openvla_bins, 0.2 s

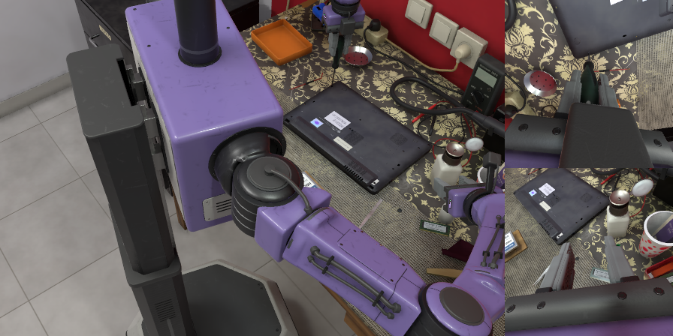R 410 34 1150, -8 -27 96, 99 -8 6, 42. L 226 -313 1457, 0 63 77, -98 16 -13, 23. Base. Camera 1096, -1 -63 -78

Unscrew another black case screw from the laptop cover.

128 128 128 128 128 128 114 130 127 130 128 72 58 1 128 128 128
